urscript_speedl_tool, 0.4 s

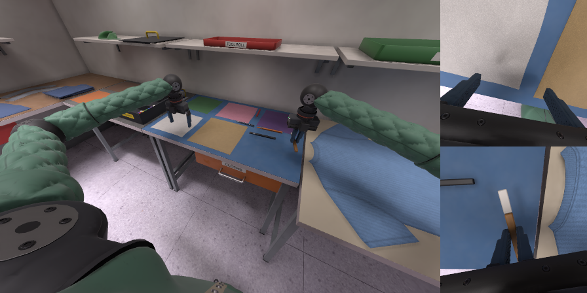R 347 424 535, 0 100 0, 98 0 -22, 12. L -223 437 711, 0 100 0, 91 0 -41, 110. Base. Camera 1268, 0 65 76, 100 0 0

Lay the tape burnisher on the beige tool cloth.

speedl(in_tool([0.001, 0.000, 0.001, 0.00, 0.00, 0.00]), a=5) # right
rq_move(255) # right
speedl(in_tool([-0.009, 0.040, 0.000, 0.00, 0.00, 0.00]), a=5) # left
rq_move(0) # left
set_base([0.008, 0.036, 0.000])
